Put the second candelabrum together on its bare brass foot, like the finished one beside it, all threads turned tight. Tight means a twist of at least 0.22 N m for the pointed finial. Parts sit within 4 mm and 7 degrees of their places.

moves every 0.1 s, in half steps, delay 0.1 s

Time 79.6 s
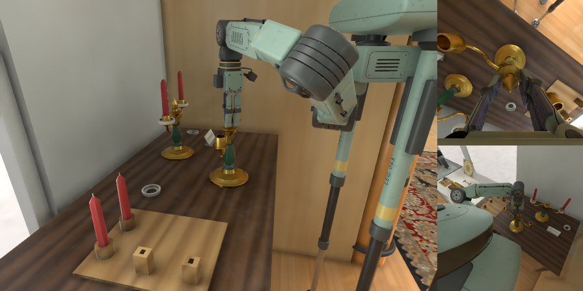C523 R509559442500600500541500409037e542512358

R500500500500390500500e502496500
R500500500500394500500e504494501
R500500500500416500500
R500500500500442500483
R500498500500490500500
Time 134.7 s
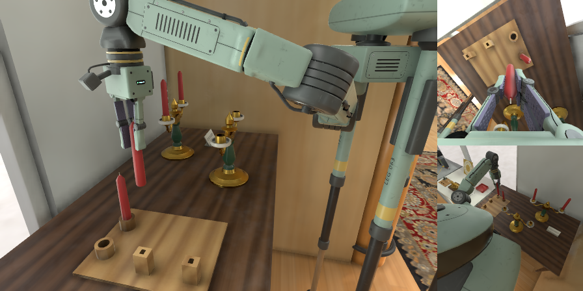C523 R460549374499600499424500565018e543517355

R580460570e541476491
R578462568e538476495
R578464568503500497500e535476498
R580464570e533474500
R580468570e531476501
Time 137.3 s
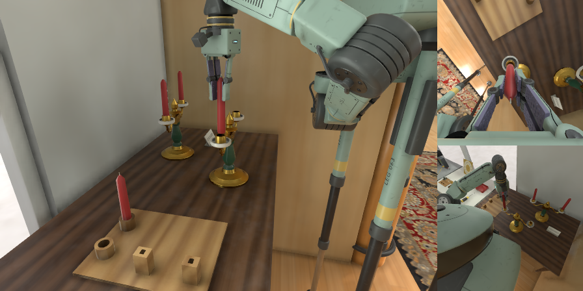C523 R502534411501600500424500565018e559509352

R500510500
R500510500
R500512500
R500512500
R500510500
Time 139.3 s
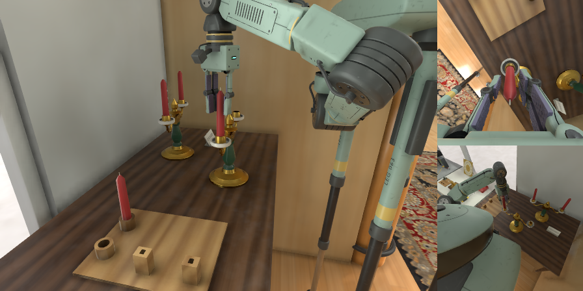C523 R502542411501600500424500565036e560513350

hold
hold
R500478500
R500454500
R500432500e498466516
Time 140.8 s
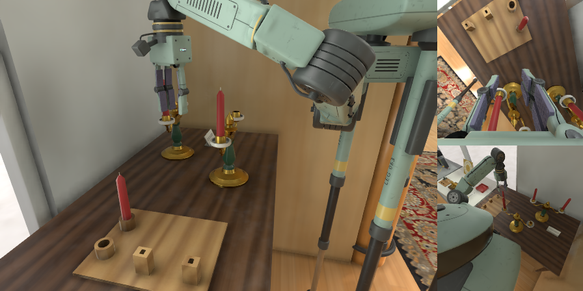C523 R473539394501600501424500565044e545514355

R418560454e460532511
R418564454e460534513
R424566457497500503500e459532515
R437562464e466530513
R449556471e473528510
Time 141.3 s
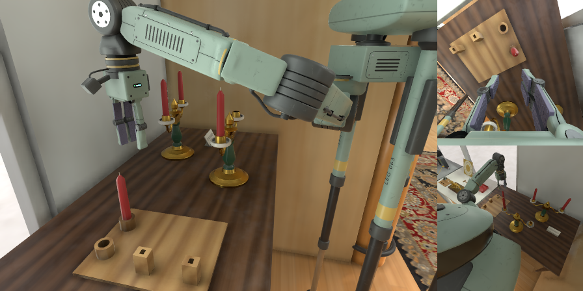C523 R452555382501600501424500565044e534522359

R469542482e485520505
R484530490
R495516497
hold
hold
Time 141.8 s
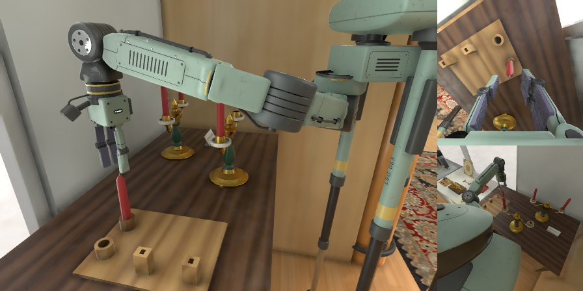C523 R444565377500600500424500565044e529528360

hold
hold
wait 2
R500516500
R500532500
R500548500
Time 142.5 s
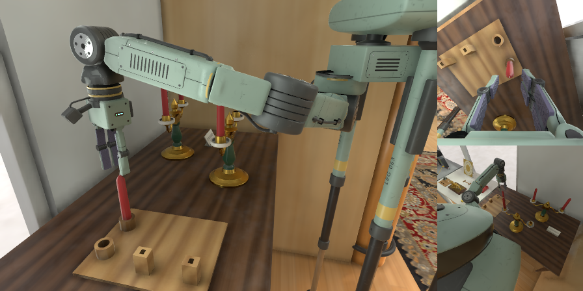C523 R444567377500600500424500565044e530528360

R500556500
R500556498e507524489
R500552498500500500488e506520491
R500538500e506520493
R500524500e503512497
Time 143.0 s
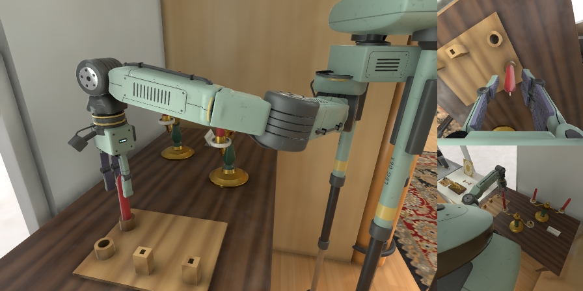C523 R444581377500600500424500565043e531535357

R500510500
hold
hold
R500500500500500500480
hold
hold
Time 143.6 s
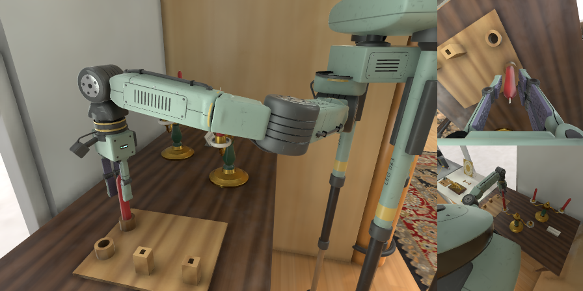C523 R444583377500600500424500565031e531537357

hold
hold
hold
hold
R500498500500500500492
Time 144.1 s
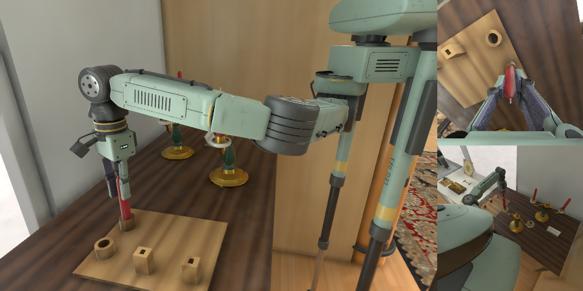C523 R444583377500600500424500565018e531537357

R500496500
R500482500
R500466500
R500454500
R500456500
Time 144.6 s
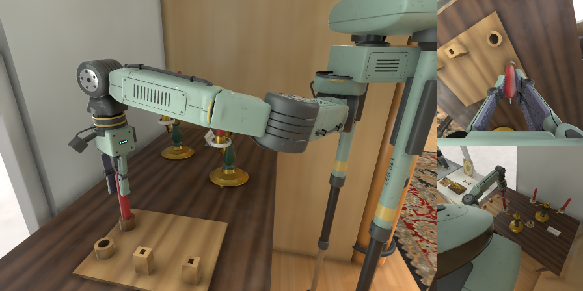C523 R444579377500600500424500565018e531535357

R500472500
hold
R500500500
hold
R501498502
R507488514
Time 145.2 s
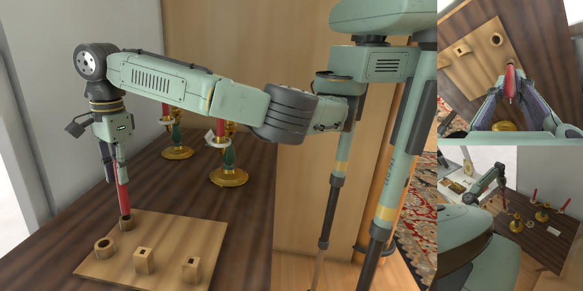C523 R444573377500600500424500565018e530532358

R513476532e508482500
R524466555e506476501
R533460576e505476503
R539460587e501480506
R542462592e498478510
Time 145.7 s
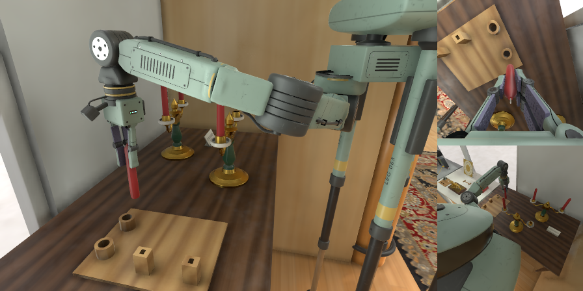C523 R449566389499600499424500565018e531528359

R540462592502498499500e495476513
R542464592e492474517
R544464591e490476518
R547464589e489474520
R551462588e491470522
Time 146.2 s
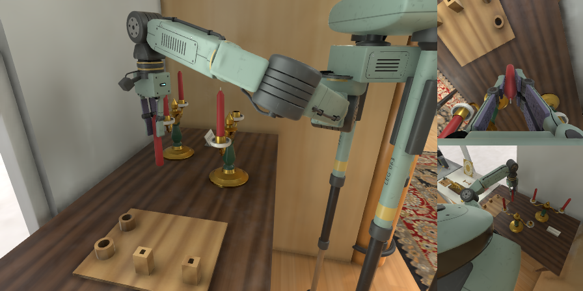C523 R461556414500600500424500564018e530521362

R554464585e492470523
R559464582e492470523
R563462581502498499500e492470525
R564464575e496466526
R567464572
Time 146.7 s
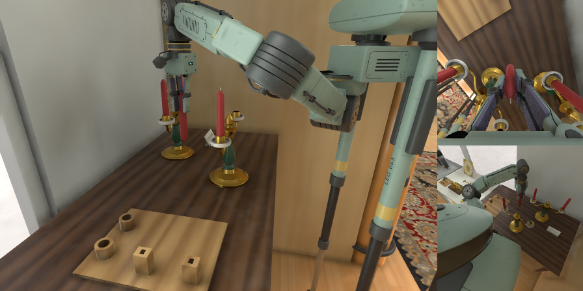C523 R476546437500600500423500564018e528513368

R572462570
R576464569e499462531
R577466566e490474533
R579466566e479488536
R579468564e469496542
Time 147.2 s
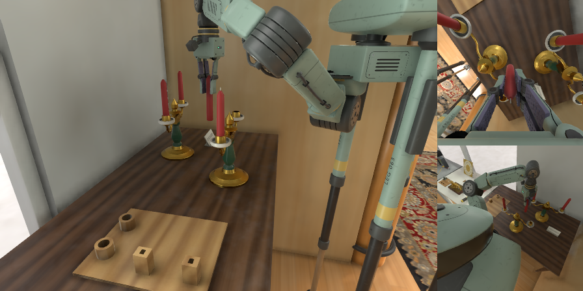C523 R496536456500600500423499564018e527504376

R579472564500498498500e469494546
R571484556e471494544
R557494546e468506540
R538506530e475512529
R517512514
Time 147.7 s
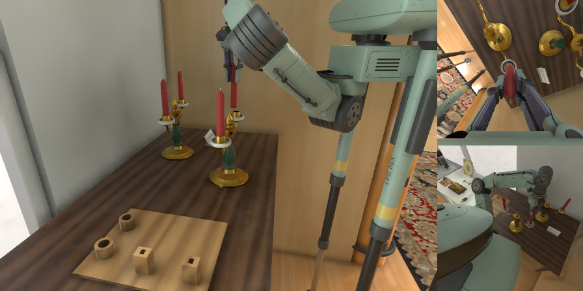C523 R516531472500600500422500563018e519502388

R507510506
hold
hold
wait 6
R499500498
R495500495
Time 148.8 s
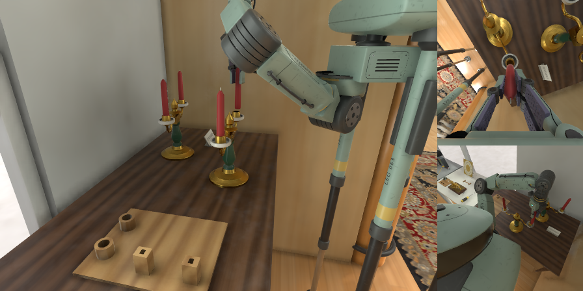C523 R518533474500600501422500563018e518504389

R494502492
R494504492
R496508493
R495508495
R497510497
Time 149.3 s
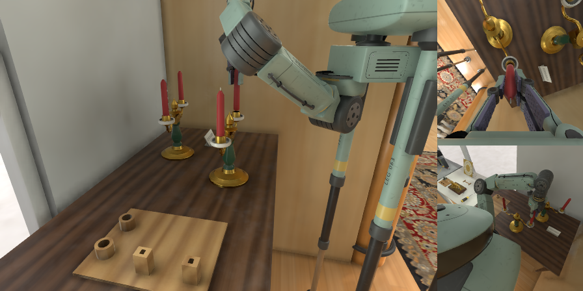C523 R517534472500600501422500563018e518505388

R500510498
R500510500
R500510500
R500512500
R500512500
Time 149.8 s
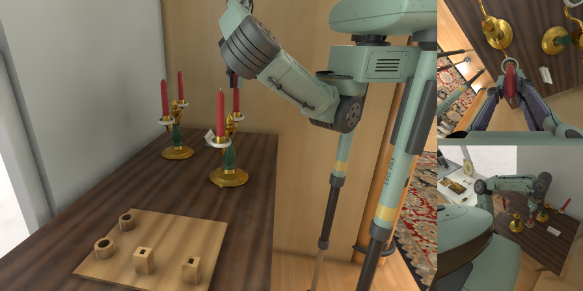C523 R516537472500600501422500563018e517507387

R500512500
R500510500
R500510500
R500512500
R500512500e503500497
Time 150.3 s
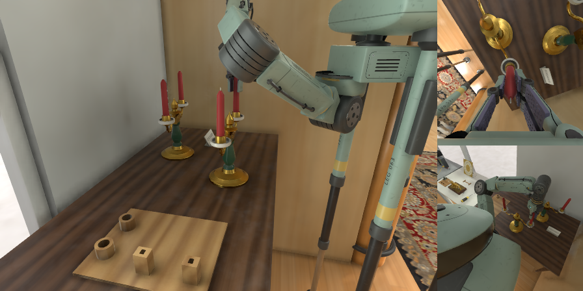C523 R516540472500600501422500563018e516508386

R500510500
R500506500
R500500500
hold
hold
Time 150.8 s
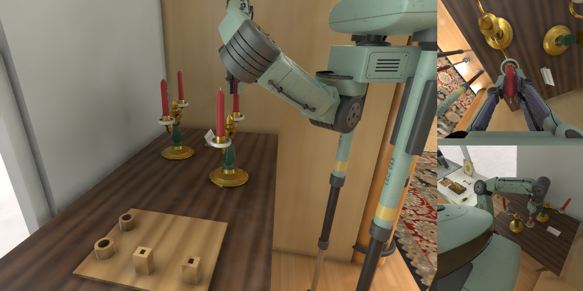C523 R516541472500600501422500563018e517508386

hold
hold
hold
R500500500500500500518
hold
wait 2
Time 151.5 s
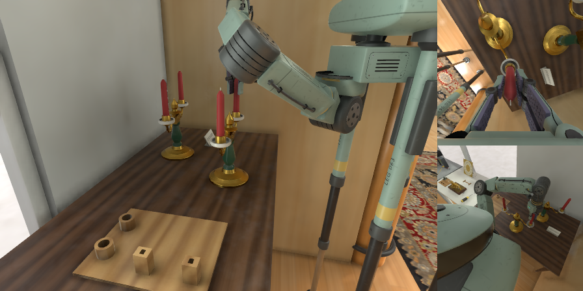C523 R516541472500600501422500563026e517508386

hold
hold
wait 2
R500484500
R500464500500500500534
R500440500
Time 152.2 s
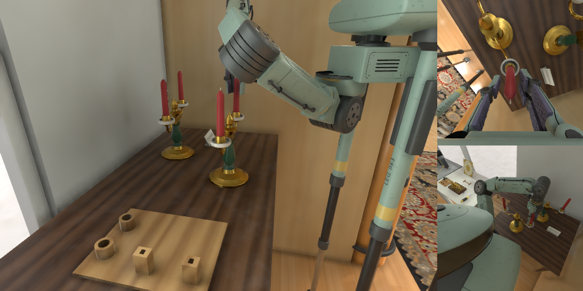C523 R516540472500600501422500563036e517508386

R503430503e512466519
R524440522e511458529
R545462544e492472550
R556480557e476490566
R560492559e465502576
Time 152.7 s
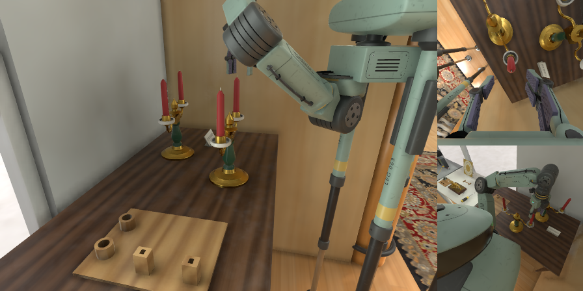C523 R521525477500600501422500563067e518500393

R552498551e475500564
R544500541e483500554
R528500527e486506540
R517500516e487508528
R508500508e493506513
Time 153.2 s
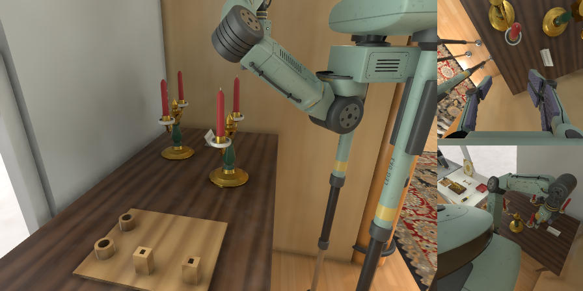C523 R534524489500600500422500563070e512500410

hold
R500500500
hold
hold
hold
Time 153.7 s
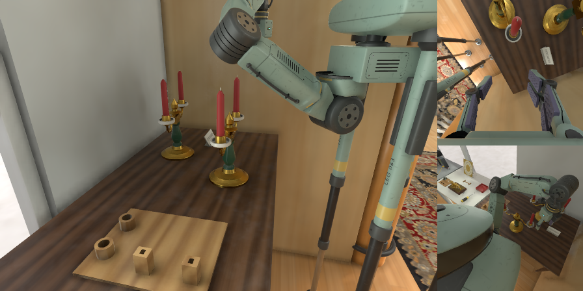C523 R535524490500600501422500563070e511501412

hold
hold
hold
hold
hold
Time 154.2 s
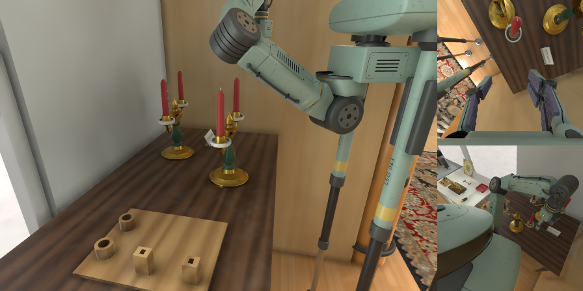C523 R535524490500600501422500563070e511501412

done
